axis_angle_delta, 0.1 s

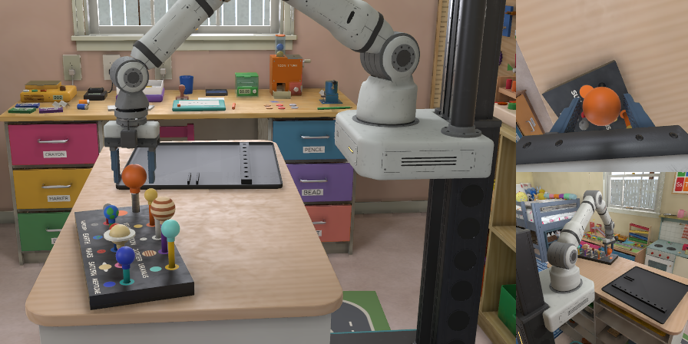R 668 193 107, 0 0 -100, -99 11 0, 64. Base. Camera 527 1598 553, -9 -95 -30, -100 9 1

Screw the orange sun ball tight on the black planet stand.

position: 0.0 0.0 0.0; rotation: 0.00 0.00 1.00 27.0
base: 0.0 0.0 0.0
